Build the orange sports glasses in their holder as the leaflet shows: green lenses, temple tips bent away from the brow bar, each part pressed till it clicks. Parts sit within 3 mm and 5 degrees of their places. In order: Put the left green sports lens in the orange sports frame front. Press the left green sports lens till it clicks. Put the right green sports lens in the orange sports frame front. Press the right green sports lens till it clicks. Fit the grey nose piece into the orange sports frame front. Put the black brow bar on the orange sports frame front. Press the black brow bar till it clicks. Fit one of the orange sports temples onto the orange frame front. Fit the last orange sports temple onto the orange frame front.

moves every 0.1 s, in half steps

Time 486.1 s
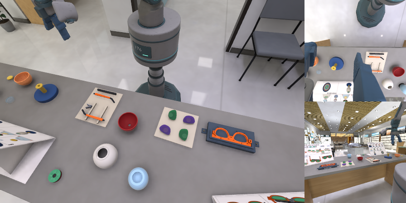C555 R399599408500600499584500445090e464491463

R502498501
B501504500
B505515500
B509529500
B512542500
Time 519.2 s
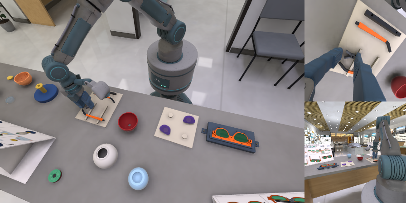C555 R417658352513599498598487485035e471548410

R495496502
R492498503
R490498502
R489498504
R490498502
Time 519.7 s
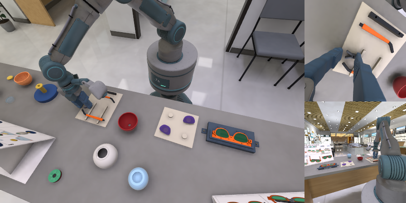C555 R414658353513599498598487485035e470550410

R497498501
R504498500
hold
hold
hold
R504500502500500500494
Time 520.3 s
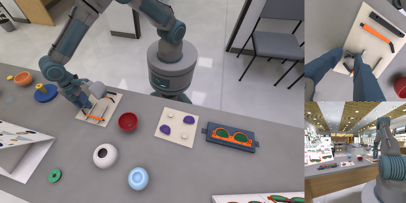C555 R414658353513599498598487485035e470550409

R504502502
R504504502
hold
R502500501
R502500501500498500489
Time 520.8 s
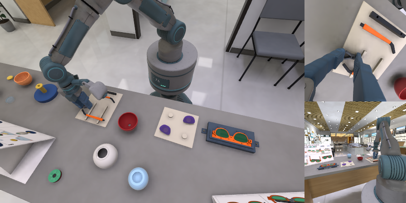C555 R414659353513599498598487485027e470550409

hold
hold
hold
hold
R504498500499500502490
hold
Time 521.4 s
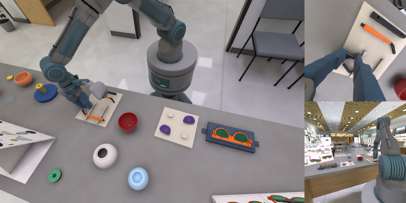C555 R414659353513599498598487486025e470550409

hold
hold
R503488499
R507474499500502500500
R522460495498504504500
R543454487496510509500
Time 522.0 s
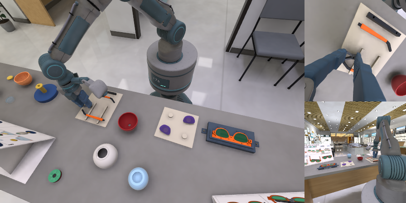C555 R416655352512599497598488484025e472547411

R572450478492522516500
R593450470485534522500
R606452466478540523500
R610460463474540519500
R613468462470540513500
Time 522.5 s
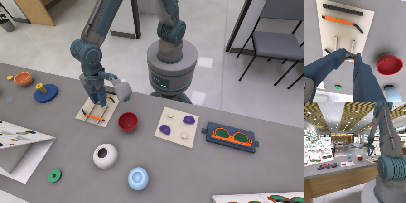C555 R441643344490598482590501456025e497531421

R614472463469538505500
R619476463470536497500
R621480463474534490500
R621486463479532484500
R622488464483532479500
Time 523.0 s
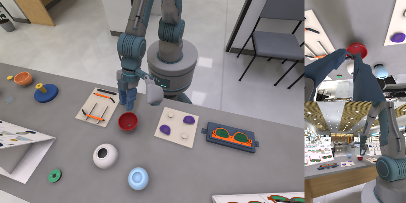C555 R473637334483591463569484429025e513525431

R622492464487532476500
R622494464490530473500
R622496464493530472500
R624498465495530473500
R624502465497530472500
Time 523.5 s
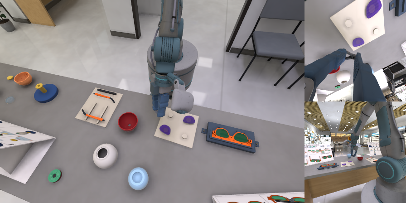C555 R506636324492591459539465415025e520525429

R623506467504530473500
R622508466510532474500
R622510466513534477500
R621514468516536481500
R620518470518536484500
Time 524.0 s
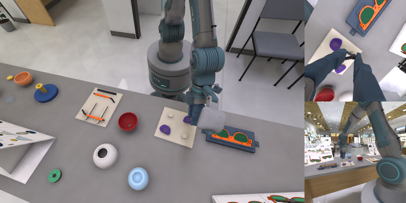C555 R540639315500595469503469405025e529529417

R617524471520536490500
R615528472520536494500
R605532474516536499500
R592532477511532501500
R569530484506520501500
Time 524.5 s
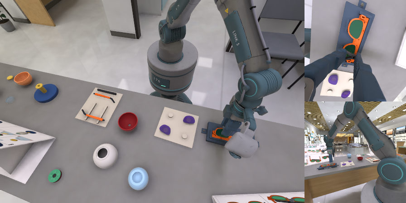C555 R569647308496599486469485406025e543541398

R547526489503508499500
R522514495
R506502501
hold
hold
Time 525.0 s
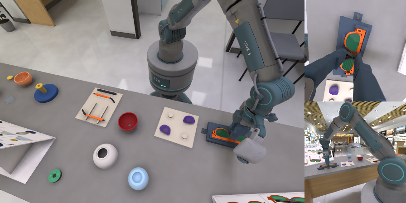C555 R576651306496599487466487407025e547545394

hold
hold
hold
R497496503
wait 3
R500500504
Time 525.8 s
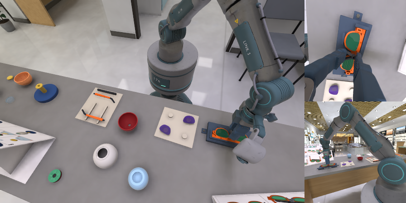C555 R575651306496599487466487407025e547545394

R500502504
R500502504
R498502504
R498504504
R499506502
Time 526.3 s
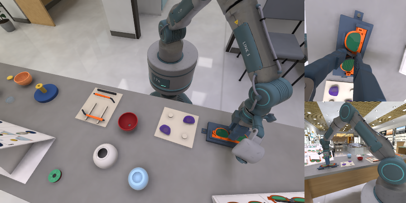C555 R575653306496599487466487407025e547545394

R499506502
R499506502
R500504504
hold
hold
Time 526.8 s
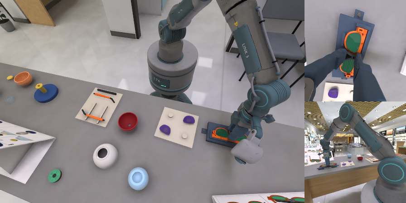C555 R576654306496599487466487407025e547546393

R499500502
R499502502
R499508502
R498514504
R498520504
R498526504
hold
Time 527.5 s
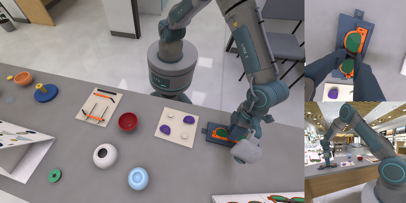C555 R575655306497599487466486407025e547546393

hold
R501516503
R499508502
R499502502
R499498502
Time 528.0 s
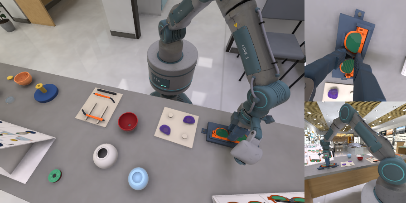C555 R575655306496599488466487407026e547546393

hold
hold
R500498504499502502514
hold
hold
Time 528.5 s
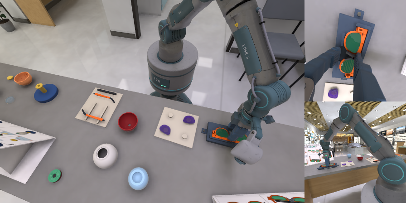C555 R575655306496599487466487407040e547546393

R500496504
hold
R499496502
R498498499
R497498497
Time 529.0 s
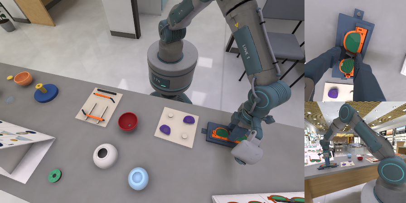C555 R575655306495599487466487407040e547546393

hold
R499496502
hold
hold
R499486502
R499468502
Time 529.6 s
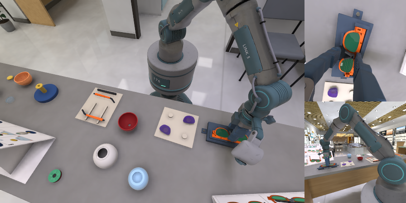C555 R575653305495599487466487407040e547546393

R484460510496498498500
R462464520494498495470
R437468532490496493500
R414472542484492492500
R402474549478492494500
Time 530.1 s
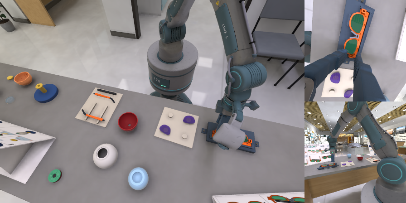C555 R560645312502597477469479407012e538536405

R394476552478492496500
R394482552480492500500
R391486553484496506500
R391488553487498509500
R391490553491498509500
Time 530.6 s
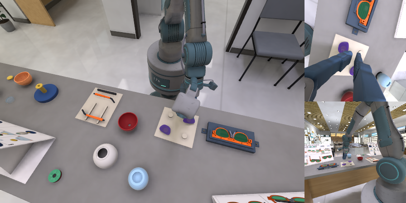C555 R530641326501592461474462411010e526526426

R389494554495500511500
R388496556499502513500
R388496556503502512500
R388498556505504513500
R386500555506504511500
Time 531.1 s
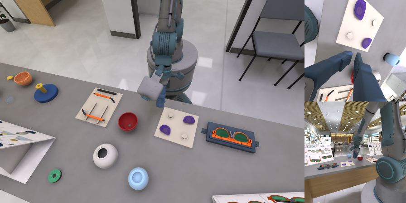C555 R503640339493591460477459412010e521523438

R388502556506504511500
R389502554507506510500
R388506556507506508500
R388508556508506506500
R390510557507506503500
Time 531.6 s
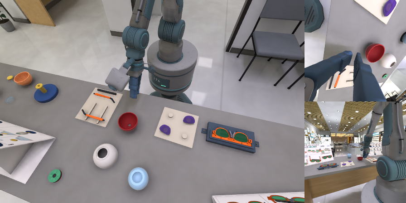C555 R470642355485593466476463410010e516523442

R391512555506504501500
R391514555504504500500
R391518553503504497500
R394522552502502496500
R400526549500500496500
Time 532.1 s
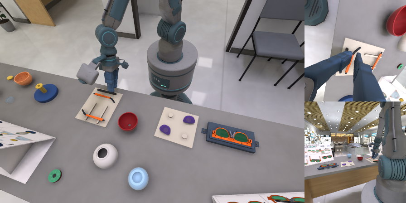C555 R440648369487594468473465410010e505525438

R409530544497500497500
R426530536496502498500
R446526526
R469516514499502502500
R489506506
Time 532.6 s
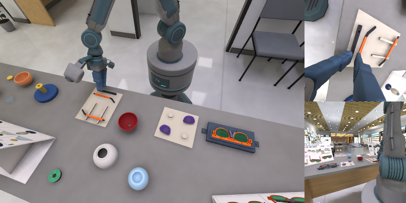C555 R425654376489593465472464411010e491529435

hold
hold
hold
hold
hold
R505498498
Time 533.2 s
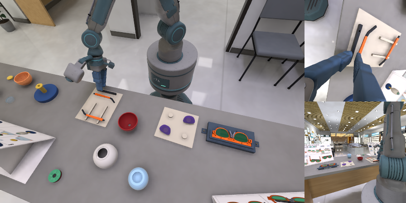C555 R425654376488593466472464411010e491529435

hold
hold
hold
R500506500501502498500
R498516499
R499522497
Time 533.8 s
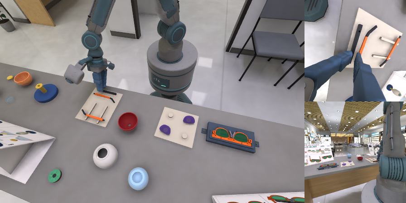C555 R425656376489593466471464411010e490530434

R502524501
R504514502
R502506501
R502500501
hold
R502500501500500500497
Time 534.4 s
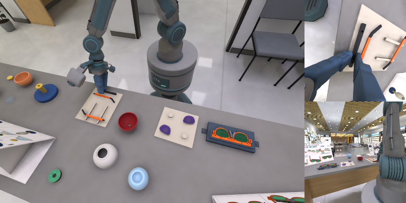C555 R425660376488593466471464411010e487531433

hold
hold
hold
hold
hold
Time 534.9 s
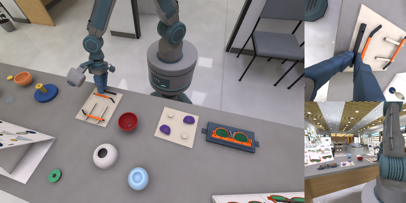C555 R425660376489593466471464411006e487531433

R502488501
R504476500
R525466489501500503500
R548462478503498503500
R577460463504500506500
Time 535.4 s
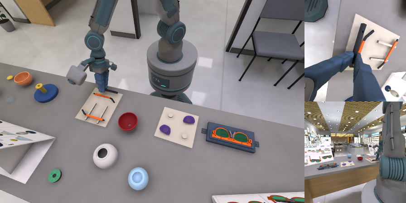C555 R429654373487593467472465411006e494528434

R594462453504502511500
R606466448502500510500
R609472445499498506500
R610478443497498503500
R615482443494498499500
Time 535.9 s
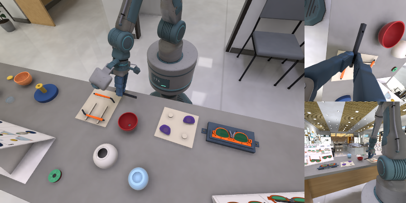C555 R457646359480593468474464411006e511524438

R616484441493496497500
R616488441493494492500
R616492441493494490500
R617494442494494489500
R617494442495494487500
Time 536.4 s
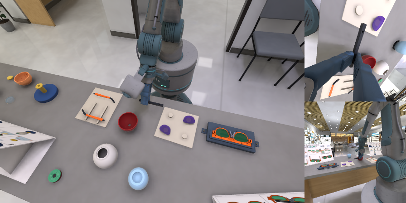C555 R489644343486592462476460412006e518523437

R617496442495494487500
R617498442495494487500
R617502442497496488500
R617502442498498490500
R616506444500500491500
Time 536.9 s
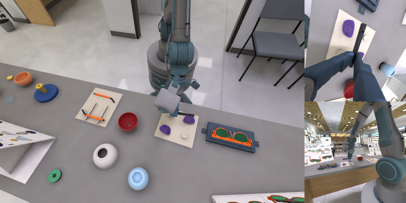C555 R520644327495591460475460412006e523525428

R615508443
R613510442501502498500
R612512444501504503500
R609514445502506505500
R599518449499506506500
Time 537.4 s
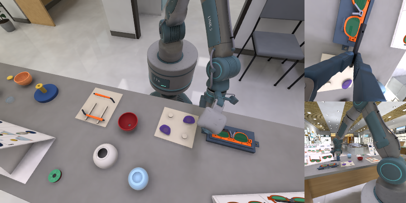C555 R551647312493592462473461412006e535532411

R587522455498506508500
R569520466
R549516476497500501500
R522506490497500501500
R507500499
